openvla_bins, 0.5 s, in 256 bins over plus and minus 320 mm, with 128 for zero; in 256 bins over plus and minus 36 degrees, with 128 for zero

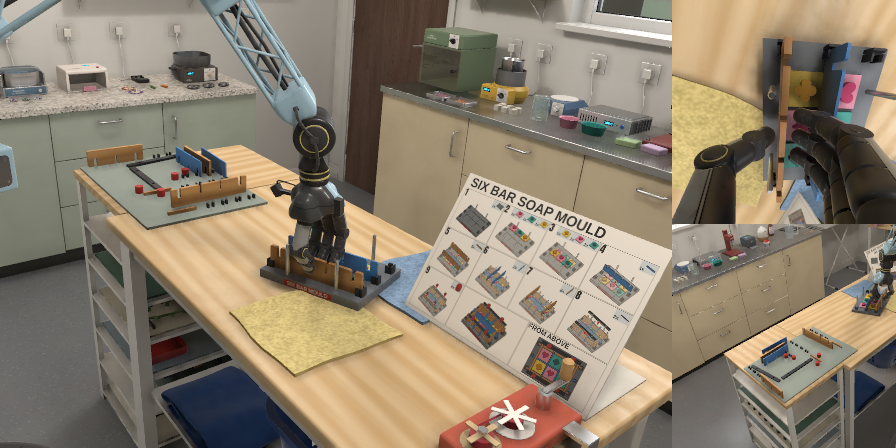R -42 72 1344, 0 89 46, 54 -39 75, 21, tips 0 -24 176, 30 21 178, 0 20 179, -30 20 178. Camera 681, 5 -91 -40

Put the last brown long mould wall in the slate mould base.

127 102 122 127 126 127 34 128 128 128 128 128 128 128 128 128 128 128 128
